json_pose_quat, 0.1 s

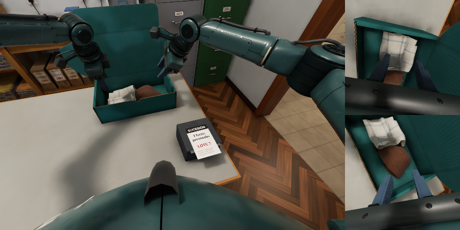R 623 15 166, 33 48 -81, 93 -1 37, 40. L 599 233 141, 27 5 -96, 93 22 28, 50. Base. Head -3 49. Camera 107 -4 489, 66 -3 -75, -5 -100 0
{"right": {"position": [0.623, 0.015, 0.166], "rotation": [0.040, -0.643, -0.703, -0.302], "gripper": 0.040}, "left": {"position": [0.599, 0.233, 0.141], "rotation": [0.094, 0.614, 0.777, 0.105], "gripper": 0.050}, "base": [0.000, 0.000, 0.000], "head": [-0.050, 0.849]}

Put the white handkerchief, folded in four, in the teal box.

{"left": {"position": [0.610, 0.224, 0.112], "rotation": [0.052, 0.618, 0.782, 0.059]}}
